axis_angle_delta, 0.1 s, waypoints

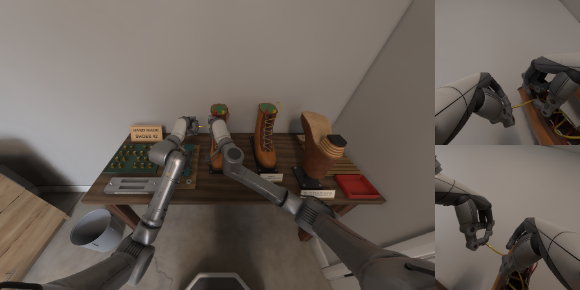R 722 36 208, 83 32 -45, 43 13 89, 5, tips 17 35 122, 18 67 123, 7 47 80, -11 43 71. L 722 98 204, 71 -47 -52, -59 0 -81, 0, tips 18 -43 122, 20 -57 124, 7 -49 68, -11 -47 60. Base. Head 0 42. Camera 139 0 611, 74 0 -67, 0 -100 0

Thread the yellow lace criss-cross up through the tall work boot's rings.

right position: 0.7 0.2 -0.3; rotation: 0.98 -0.13 -0.16 0.3; gripper: 0.6; thumb: 0.0 0.0 0.0; index: 0.0 0.0 0.0; middle: 0.0 0.0 0.0; ring: 0.0 0.0 -0.1
left position: 0.1 -0.1 -0.1; gripper: 0.1; thumb: 0.0 -0.5 -0.2; index: 0.1 0.4 -0.2; middle: 0.0 0.1 0.1; ring: 0.0 0.0 0.1
base: 0.0 0.0 0.0
head: -0.8 -0.1
